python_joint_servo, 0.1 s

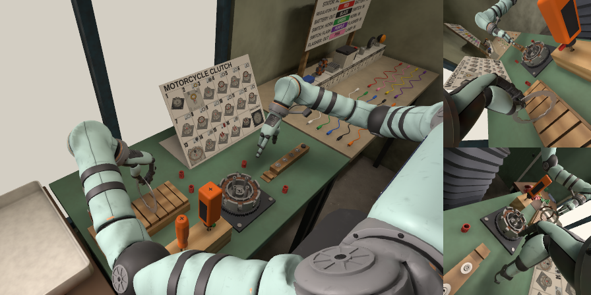R joints 37 45 -26 92 -124 101 86, 453 -204 116, 0 0 -100, -9 100 0, 58, tips 13 -9 104, 13 87 105, 5 36 63. L joints 52 28 -14 64 111 -116 -30, 555 181 153, 0 0 -100, 0 100 0, 0, tips 13 -35 104, 20 -44 105, 6 -45 104. Torso joints 301. Base. Camera 77 412 709, 52 -56 -65, -70 -72 6
right.servo_j([0.637, 0.791, -0.455, 1.601, -2.156, 1.768, 1.497])
right.gripper.move(0.058)
right.move_thumb(0.013, -0.009, 0.104)
right.move_index(0.013, 0.087, 0.105)
right.move_middle(0.005, 0.036, 0.063)
left.servo_j([0.914, 0.496, -0.250, 1.125, 1.945, -2.023, -0.519])
left.gripper.move(0.000)
left.move_thumb(0.013, -0.035, 0.104)
left.move_index(0.020, -0.044, 0.105)
left.move_middle(0.006, -0.045, 0.104)
torso.move(0.301)
base.move(0.000, 0.000, 0.000)

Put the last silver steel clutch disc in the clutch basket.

right.move_thumb(0.013, -0.010, 0.104)
right.move_middle(0.005, 0.036, 0.062)
left.move_thumb(0.015, -0.049, 0.098)
left.move_index(0.018, -0.035, 0.102)
left.move_middle(0.005, -0.039, 0.101)
